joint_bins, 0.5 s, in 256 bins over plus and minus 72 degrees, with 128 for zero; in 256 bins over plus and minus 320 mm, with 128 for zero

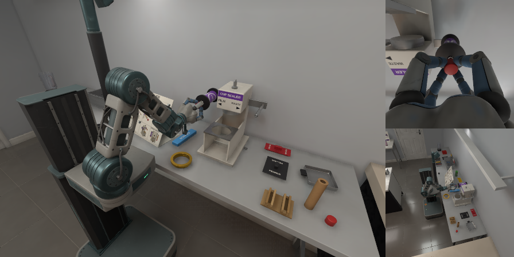R joints 27 -109 19 132 -15 -63 -58, 228 476 270, 1 100 4, -71 -2 70, 23, tips 0 -21 155, 25 0 156, 0 21 157, -18 0 156. Torso joints 592. Base. Camera 637 -287 647, -43 74 -52, 86 51 2

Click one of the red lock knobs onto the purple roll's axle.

120 147 129 125 98 139 103 13 128 128 128 128 128 128 128 128 128 128 128 128 128 128 128 128
